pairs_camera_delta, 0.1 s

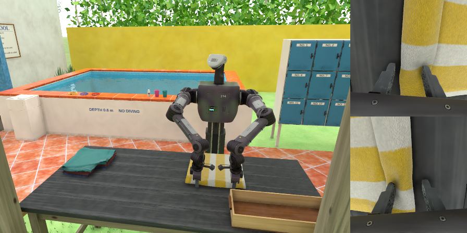R 138 409 1458, 4 84 54, -15 54 -83, 44. L 355 417 1429, 4 84 54, 15 -54 83, 44. Base. Camera 898, -1 -94 -34

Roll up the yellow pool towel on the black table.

R: position x=+0 y=+4 z=+1 rotation rx=-0.1 ry=+0.0 rz=+0.1 | L: position x=+0 y=+5 z=+2 rotation rx=-0.1 ry=+0.0 rz=+0.0 grip=-1 | base forward=+0 left=+0 turn_left=+0.0
